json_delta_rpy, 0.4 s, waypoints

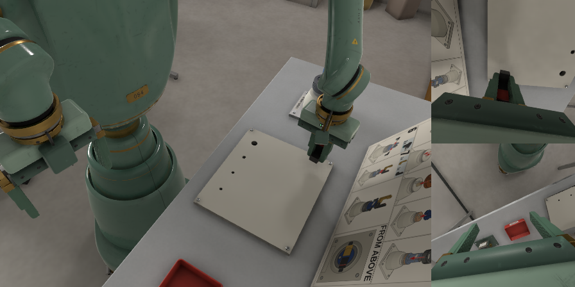R 348 -250 225, 0 0 -100, 0 100 0, 110. L 522 216 48, 0 0 -100, -100 -9 0, 20. Base. Camera 703 -303 635, -47 48 -74, 71 70 0

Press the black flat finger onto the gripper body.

{"right": {"position": {"x": 0.0, "y": 1.2, "z": 0.5}, "rotation": {"roll": 0.0, "pitch": -0.1, "yaw": 0.0}}, "left": {"position": {"x": -15.0, "y": 24.8, "z": 41.2}, "rotation": {"roll": 0.2, "pitch": 0.6, "yaw": -33.8}, "grip": 0.00}, "base": {"forward": 0.0, "left": -0.2, "turn_left": -0.1}}
